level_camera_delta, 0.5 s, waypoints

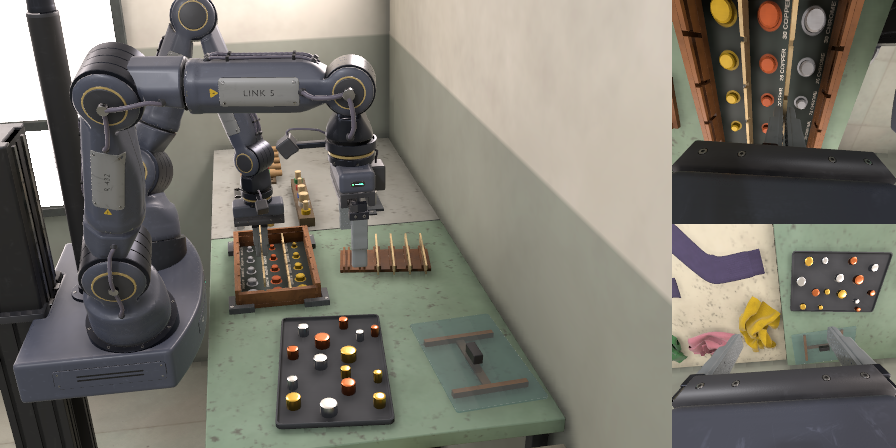R 10 476 955, 0 100 0, -13 0 99, 110. L -191 775 1508, 0 100 0, -99 0 -13, 3. Base. Camera 840, -1 43 90, 100 3 0

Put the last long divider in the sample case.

R500500500500500500500 L500510500500499500497 B500500500
